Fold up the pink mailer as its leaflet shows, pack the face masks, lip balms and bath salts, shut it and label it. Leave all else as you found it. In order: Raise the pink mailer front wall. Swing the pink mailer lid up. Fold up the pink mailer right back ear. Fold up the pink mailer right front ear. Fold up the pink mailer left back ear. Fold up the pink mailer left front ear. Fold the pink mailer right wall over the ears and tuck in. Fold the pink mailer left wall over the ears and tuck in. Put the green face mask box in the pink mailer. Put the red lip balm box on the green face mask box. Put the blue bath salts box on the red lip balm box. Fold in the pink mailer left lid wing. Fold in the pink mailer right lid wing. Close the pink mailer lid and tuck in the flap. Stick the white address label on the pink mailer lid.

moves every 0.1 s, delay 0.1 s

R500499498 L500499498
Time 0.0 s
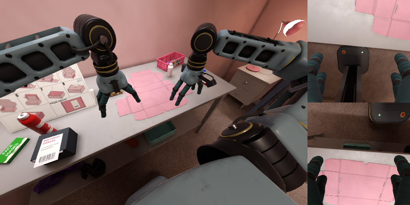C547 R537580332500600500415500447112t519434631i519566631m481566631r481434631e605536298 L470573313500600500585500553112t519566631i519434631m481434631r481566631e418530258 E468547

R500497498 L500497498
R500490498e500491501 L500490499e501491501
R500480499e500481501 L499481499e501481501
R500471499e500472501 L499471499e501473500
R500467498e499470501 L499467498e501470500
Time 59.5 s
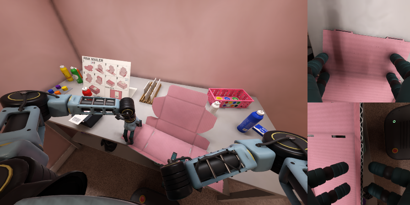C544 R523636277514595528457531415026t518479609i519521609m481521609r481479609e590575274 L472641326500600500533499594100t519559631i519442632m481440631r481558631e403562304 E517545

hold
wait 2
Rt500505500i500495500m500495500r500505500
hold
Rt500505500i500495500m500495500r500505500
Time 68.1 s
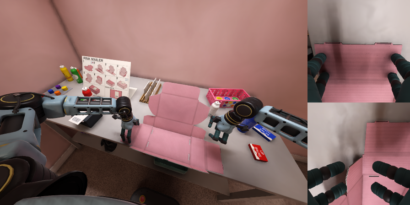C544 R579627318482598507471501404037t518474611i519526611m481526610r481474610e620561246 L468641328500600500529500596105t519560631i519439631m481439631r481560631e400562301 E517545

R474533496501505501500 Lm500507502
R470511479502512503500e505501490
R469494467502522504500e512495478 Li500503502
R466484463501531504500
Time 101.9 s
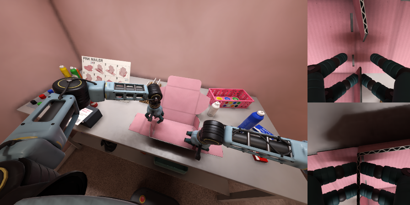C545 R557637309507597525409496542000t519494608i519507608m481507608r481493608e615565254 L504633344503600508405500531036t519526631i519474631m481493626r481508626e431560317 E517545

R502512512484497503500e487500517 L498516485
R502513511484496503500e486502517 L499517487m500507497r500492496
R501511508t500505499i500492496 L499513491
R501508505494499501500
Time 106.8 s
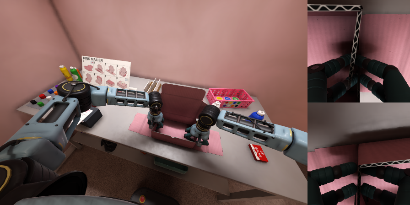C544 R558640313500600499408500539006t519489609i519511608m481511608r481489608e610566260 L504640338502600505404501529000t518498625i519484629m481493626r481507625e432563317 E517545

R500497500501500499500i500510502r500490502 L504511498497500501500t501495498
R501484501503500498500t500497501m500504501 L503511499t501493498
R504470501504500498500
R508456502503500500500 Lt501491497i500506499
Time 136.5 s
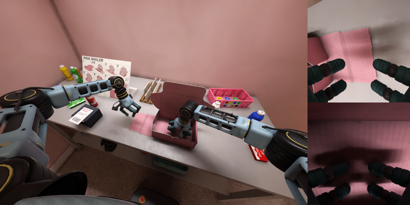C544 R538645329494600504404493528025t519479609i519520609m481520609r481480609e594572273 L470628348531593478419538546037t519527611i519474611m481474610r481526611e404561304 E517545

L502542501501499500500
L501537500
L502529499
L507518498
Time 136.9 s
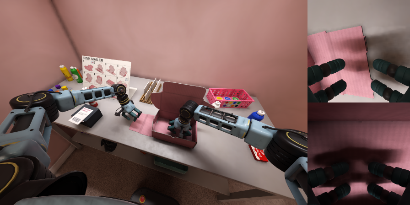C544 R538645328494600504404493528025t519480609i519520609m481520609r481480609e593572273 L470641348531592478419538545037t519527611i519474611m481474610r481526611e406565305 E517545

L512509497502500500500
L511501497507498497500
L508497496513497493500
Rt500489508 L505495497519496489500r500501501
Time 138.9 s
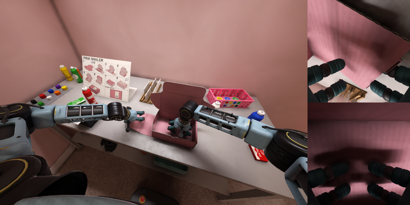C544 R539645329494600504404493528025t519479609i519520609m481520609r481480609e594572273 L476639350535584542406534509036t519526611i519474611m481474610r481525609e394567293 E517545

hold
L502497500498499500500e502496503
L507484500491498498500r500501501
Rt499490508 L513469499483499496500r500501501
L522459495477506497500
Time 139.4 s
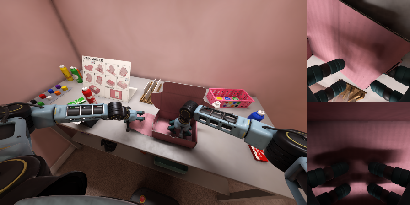C544 R539645329494600504404493528025t519479609i519520609m481520609r481480609e594572273 L476639350535584541407535507036t519526611i519474611m481474610r481526610e394566293 E517545

Rt499490508 L531456491474515499500
L539458487476523502500
L545461484479526503500
L549465482484525504500
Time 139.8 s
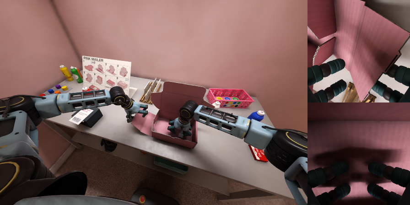C544 R539645329494600504404493528025t520480609i519520609m481520609r481480609e594572273 L483627348538591516408538507036t519526611i519474611m481474610r481527611e399563299 E517545

L551470481488521504500
L554477481492515502500e543495528
Rt499489508 L555485482495509499500e539495523
L555495483495504492500e529503515
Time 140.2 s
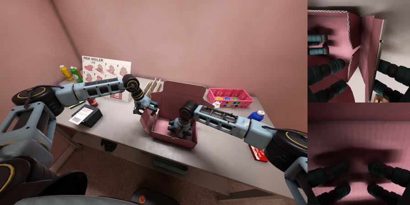C544 R538645328494600504404493528024t520480609i519520609m481520609r481480609e593572273 L498617341536593493410536524036t519526610i519474611m481474610r481527611e411562309 E517545

L553506484495502485500
L545522488494500482500
L534533491495500483500
L522531494
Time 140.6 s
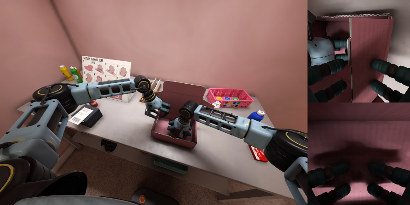C544 R538646328494600504404493528025t519480609i519520609m481520609r481480609e593572273 L514617336545588487415547525036t519526610i519474611m481474610r481527611e419564313 E517545

hold
Lt500501501
hold
hold
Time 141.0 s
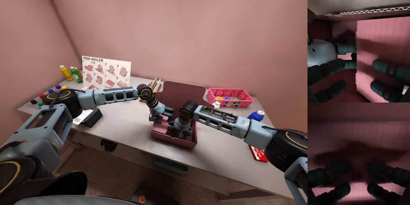C544 R538646328494600504404493528025t519480609i519520609m481520609r481480609e593572273 L520624335553583484420555523036t519526610i519474611m481474611r481526610e421569313 E517545

L487490504501500502500
L473479508501500504500
Rt500489509 L458475513502499506500
L449478515502500506500
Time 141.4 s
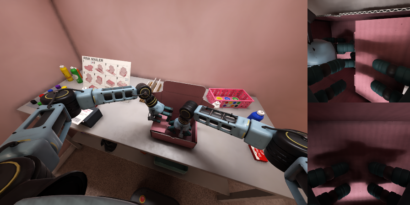C544 R538646328494600504404493528024t519480609i519520609m481520609r481480609e593572273 L517622336552584485419554524036t518526611i519474611m481474611r481526611e419567312 E517545

L444486516
Rt500488509 L441491517
L438491518500500501500
L437493518499500500500
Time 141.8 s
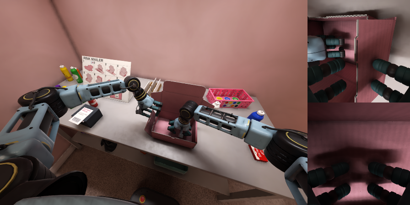C544 R538645328494600504404493528024t519480609i519520609m481520609r481480609e593572273 L501617340548587487417550525037t519527611i519474611m481474611r481527611e410564308 E517545

L443505516499500499500
L454521513
L479535506499500499500
Rt500488508 L504540500499500499500
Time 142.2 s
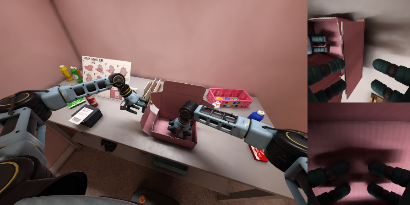C544 R538645329494600504404493528025t519480609i519520609m481520609r481480609e594572273 L483617345549586486417551524037t519527611i519474611m481474611r481527611e401563301 E517545

L529529492499500498500
L545515487499500496500e517507513
L554503484499499493500
L557500484498499491500
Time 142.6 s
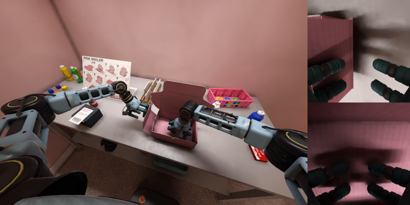C544 R538645328494600504404493528025t519479609i519520609m481520609r481480609e594572273 L487627344551585485419553524037t519527611i519474611m481474611r481527611e404567303 E517545

L555505485499500494500
L548512486500500500500
L534514490503500513500i500499501
L520514494507500525500
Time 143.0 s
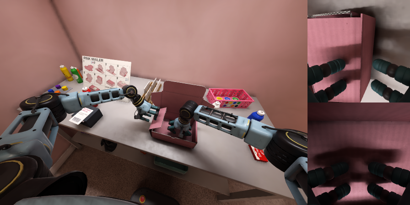C544 R538645329494600504404493528025t519479609i519520609m481520609r481480609e594572273 L504628340556581484422558523036t519527611i519474610m481474610r481527611e411569307 E517545

L509513497510500534500
L504515500512500538500m500499501
Rt500489508 L501521502512499537500
L499527503511499533500
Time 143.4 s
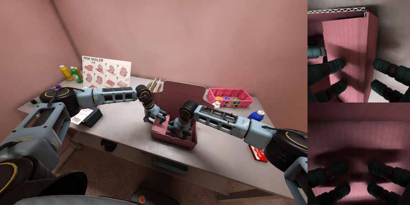C544 R538645329494600504404493528025t519479609i519520609m481520609r481480609e593572273 L508632338531595490409532527037t519527611i519473611m481474610r481527611e422566314 E517545

L496532503507499524500
L493532502504500514500
L494524502
hold
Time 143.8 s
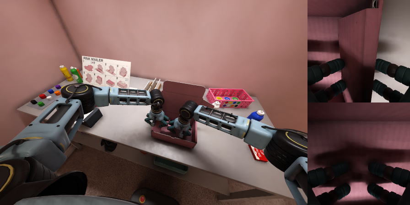C544 R538645329494600504404493528024t519480609i519520609m481520609r481480609e593572273 L506641339502600499404502528037t519527611i519473611m481474610r481527611e435566318 E517545

L498507501m500499501
Li500501500
hold
hold
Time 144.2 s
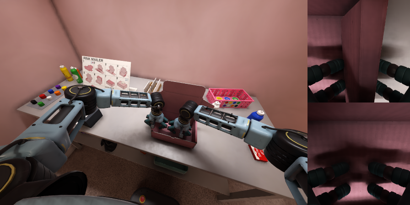C544 R538645329494600504404493528024t519480609i519520609m481520609r481480609e593572273 L506644339501600500404501528037t519527611i519473611m481473611r481527611e435567318 E517545

Rt500488507 L497502501t500497498r500497498
L495502501i500501500
Rt500487507 L494503502t500497498i500500501
Rt500487508 L493503502t500496499i500501500r500497499
L492503502499500499500t500495500i500501500r500495500
L492504503t500495500i500501500r500495500
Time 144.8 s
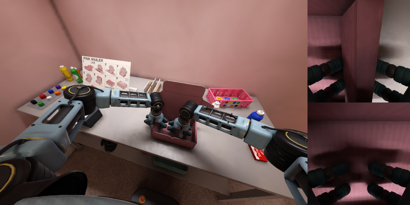C544 R538646329494600504404493528024t519480608i519520609m481520609r481480609e593572273 L505644339501600500404501528034t518523609i519473611m481472612r481524609e434567317 E517545

L492503502499500497500t500495500i500501500r500495500
L493503502499499496500t500495500i500501500r500495500
L494502502498499495500t500495500i500501500r500495500
Rt500486508 L494502502498499494500t500495500i500501500m500501500r500495500
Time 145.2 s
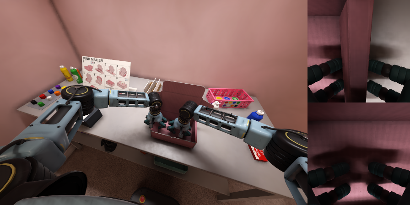C544 R538646329493600504404492528024t519480608i519520609m481520609r481480609e592572273 L504644339503600500404503528029t519517609i519471613m481471613r481518609e432567317 E517545

Rt500486509 L495501502498500494500t500495500i500501500m500501500r500495500
Rt500485509 L495501502498500494500t500495500i500501500m500501500r500495500
L496500501498500494500t500495500i500501500m500501500r500495500
L496500501498500494500t500495500i500501500m500501500r500495500
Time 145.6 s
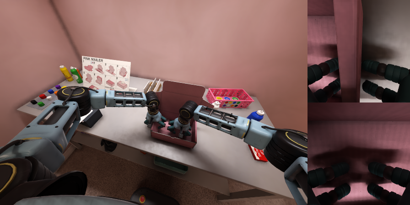C544 R538646329493600504404493528024t519480609i519520609m481520609r481480609e593572273 L504644339509600498404510528025t519511609i519470614m481469615r481512609e429568316 E517545

Lt500499500i500501500m500501500r500495500
L497500501499500497500t500501500i500501500m500501500r500495500
Lt500498498i500506498m500506498r500497498
Lt500492494i500517493m500518493r500491492
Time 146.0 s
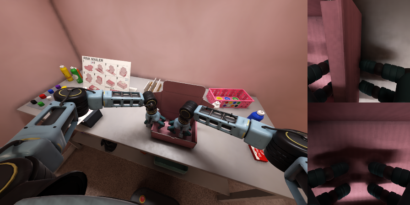C544 R538645328494600504404493528025t519479609i519520609m481520609r481480609e593572273 L504643339514599496405515528024t519508609i519468616m481467616r481507609e427568315 E517545

Lt500488490i500527486m500527486r500486485
Lt500489491i500529484m500529484r500485485
Li500525486m500525486
Rt500487509 L501496500499500497500t500491495i500514488m500515488r500487490
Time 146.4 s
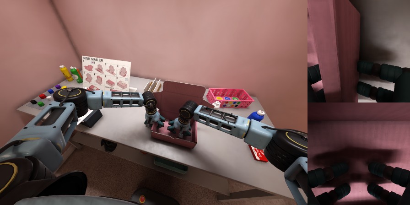C544 R538645328494600504404493528025t519479609i519520609m481520609r481480609e593572273 L503644339515599496405515527005t519502605i519481611m481480611r481501605e427568315 E517545

L501494500499500495500t500488494m500513487r500485489
L501494500499500494500i500513488
Rt500488509 Lr500485488
hold
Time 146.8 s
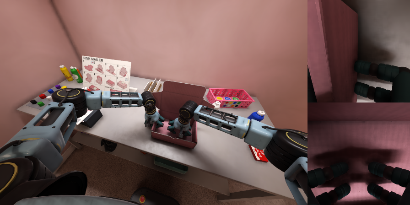C544 R538645328494600504404493528026t519479609i519520609m481520609r481480609e593572273 L503644339517599495405517528003t519500606i519481611m481480611r481500606e426568314 E517545

hold
L503496500497499490500
L503496499495499485500t500491494i500511491m500511492r500489490
Rt500489508 L502498500495499482500t500493495i500507494m500507494r500491493
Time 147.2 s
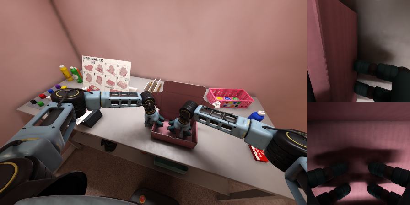C544 R538645328494600504404493528026t519479609i519520609m481520609r481480609e593572273 L503644339519598494406520528003t519500607i519480611m481480611r481500607e426568314 E517545

L502500500495499483500t500494495i500504495m500504496r500493493
L501503500497499487500i500502496m500502497r500493493
L501507500t500494494i500501497m500501498r500493493
Rt500489509 L501509500i500501499m500501499r500494493
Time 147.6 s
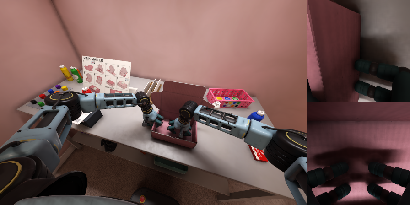C544 R538645329494600504404493528025t519479609i519520609m481520609r481480609e593572273 L504643339532594491410533527007t519501609i519478610m481478610r481501609e421570312 E517545

Rt500489509 L501512500t500495496i500499500m500500499r500495495
L501512500498500496500
Lt500497499i500502498m500503498r500497498
Lt500497500
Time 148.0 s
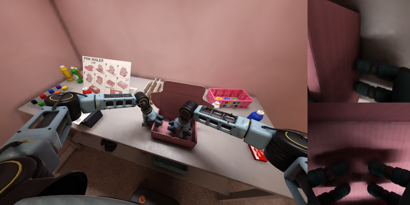C544 R538646329494600504404493528024t519480609i519520609m481520609r481480609e593572274 L504644340533594491410534527010t519501607i519476610m481476610r481501607e420571313 E517545

Lr500497499
Rt500488508
hold
R501501502500500500500 L501501502500500500500
hold
Li500503500
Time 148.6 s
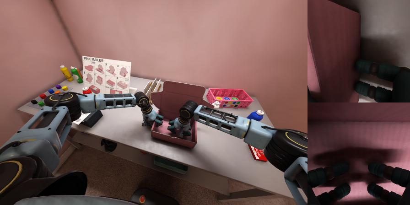C544 R538645329494600504404493528025t519480610i519520609m481520609r481480609e593572274 L504644340533594491410534527009t519502608i519476608m481476609r481501608e420571313 E517545

Rt500490505
Rt500491504
Rt500492503
Rt500493502
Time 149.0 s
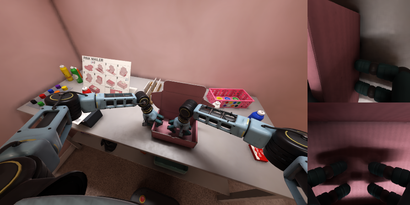C544 R538644329494600503404494528028t519476613i519520609m481520609r481480609e593571273 L504643340532594491410533527008t519501609i519477609m481477609r481501609e421571312 E517545

R501500500500500500500t500495502 L501500500500500500500
hold
Rt500497501
Rt500499500 L500500499
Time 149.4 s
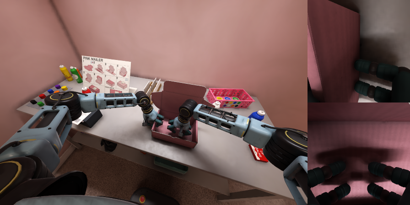C545 R538644329495600503404494528030t519474613i519520609m481520609r481480609e592571273 L504643340532594491410533528008t519501609i519477609m481477609r481501608e421570312 E517545

Rt500500499
R500500498t500501499
Rt500495500i500506502m500506502r500494502 Lt500498498i500501499m500501499r500498498
Lt500499500i500501500m500501500r500499500
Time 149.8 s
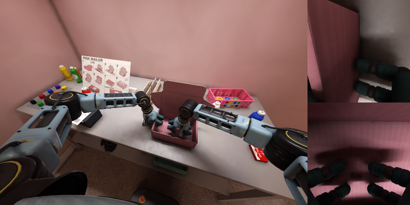C545 R538644328494600503404494528030t519475612i519520609m481520609r481480609e592571273 L504643339531594491410533528008t519501609i519477609m481477609r481501608e420570311 E517545

Rt500495500 Lt500502500i500498500m500499500r500502500
Lt500504500i500497501m500497501r500504500
Rm500501500 Lt500509500i500496503m500496503r500509500
Rt500500499 Lt500523499i500480517m500480517r500523500
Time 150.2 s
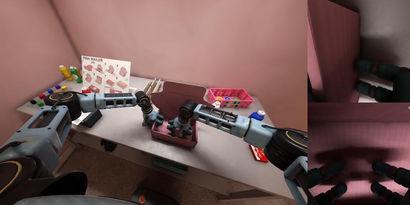C545 R538644328494600503404494528037t519472612i519526611m481526611r481474610e592571273 L504643339532594491410533527012t519504609i519475610m481475610r481503609e420570311 E517545

Rt500501499 Lt500523505i500475523m500474523r500527505
Lt500519505i500477520m500477520r500520505
Lm500486511r500511504
Li500496504m500496504
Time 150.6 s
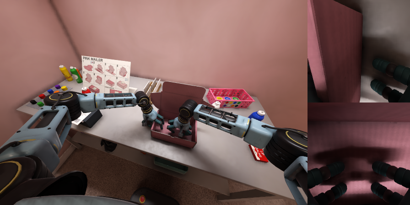C545 R538644328494600503404494528037t519473611i519526611m481526611r481474611e593571273 L504643339532594491410533527061t519528614i519450632m481450632r481528613e420570311 E517545

Li500500502
Lt500498499m500500501r500495499
R500496499501500501500 L499502499i500502499m500502499r500495498
R501484498503500502500 L499504498499499499500i500503499
R502469498
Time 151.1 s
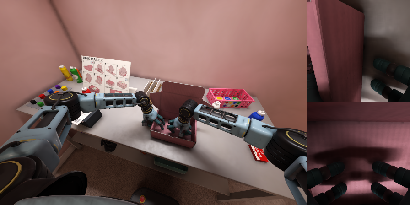C545 R538644328494600504404493528037t519473611i519526611m481526611r481474611e593571272 L504643339532594491410533527062t519527613i519449634m481448634r481526613e420570311 E517545

R502452499 L499500497500499500500t500499500
R505442498500499500500 L498493498501499504500
R517440493499498499500 L498481499503500510500
R533445485498497497500e525473485 L498467499505500516500t500498498i500501499m500502500r500498498
